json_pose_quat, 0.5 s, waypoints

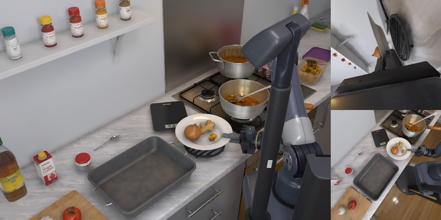R 296 242 80, 36 92 -17, -6 -16 -99, 5. Camera -913 396 1097, 81 6 -59, 6 -100 -3
{"arm": {"position": [0.296, 0.242, 0.080], "rotation": [0.634, -0.751, 0.141, -0.119], "gripper": 0.005}}

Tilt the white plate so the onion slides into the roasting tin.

{"arm": {"position": [0.248, 0.297, 0.106], "rotation": [0.651, -0.752, 0.079, -0.067], "gripper": 0.000}}
